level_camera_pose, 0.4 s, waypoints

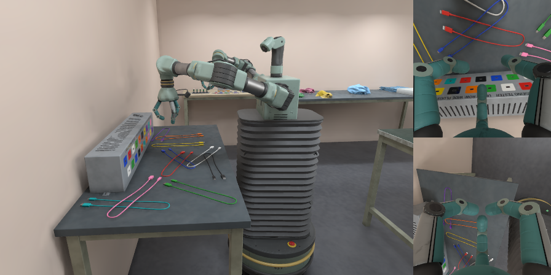R -2 217 1854, -34 93 14, 86 37 -36, 13, tips 0 -14 133, 12 7 133, -12 7 133. L -176 273 1160, 0 100 0, 47 0 -88, 52, tips 0 42 144, 26 -15 134, -26 -15 134. Base. Camera 487, 0 30 95, 100 2 0
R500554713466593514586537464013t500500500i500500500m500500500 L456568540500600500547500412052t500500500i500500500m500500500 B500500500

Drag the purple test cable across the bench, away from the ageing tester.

L452572540500600500547500412022t500483489i488507499m513508499
